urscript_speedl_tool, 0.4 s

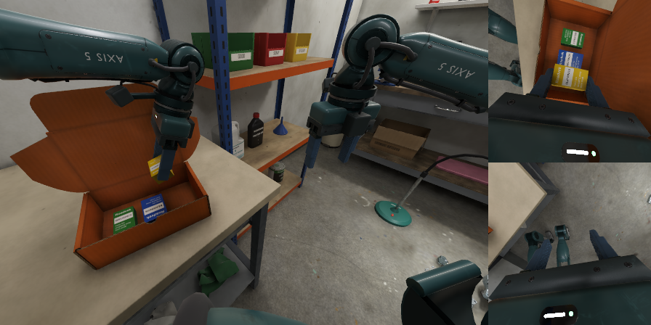R 182 217 306, 1 100 0, 97 -1 24, 74. L -181 228 296, -36 91 -21, -51 0 86, 59. Base. Camera 1214, 0 60 80, 100 0 0

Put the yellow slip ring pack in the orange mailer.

speedl(in_tool([0.000, 0.000, 0.000, 0.00, 0.00, 0.00]), a=5) # right
rq_move(84) # right
speedl(in_tool([-0.030, 0.004, -0.009, 0.04, 0.01, -0.05]), a=5) # left
rq_move(125) # left
set_base([0.000, 0.000, 0.000])
